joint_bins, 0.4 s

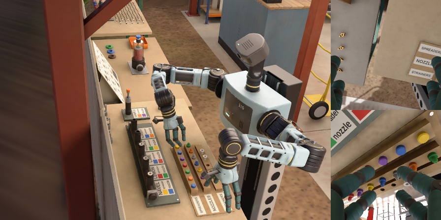R joints 89 42 -81 112 -69 86 31, 372 -61 1001, -24 29 -93, -77 -64 0, 27, tips 19 -21 131, 19 22 131, -19 21 131, -19 -21 131. L joints 134 65 -115 86 -73 107 -70, 462 401 1126, 0 0 -100, 0 -100 0, 112, tips 19 66 131, 19 -66 131, -19 -66 131, -19 66 131. Torso joints 676. Base. Camera 1113 1166 2076, -40 -74 -54, -89 45 5

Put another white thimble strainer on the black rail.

127 113 118 179 106 105 190 63 128 128 128 128 128 128 128 128 128 128 128 128 128 128 128 128 128 128 128 255 128 128 128 128 128 128 128 128 128 128 128 128 128 128 128 128
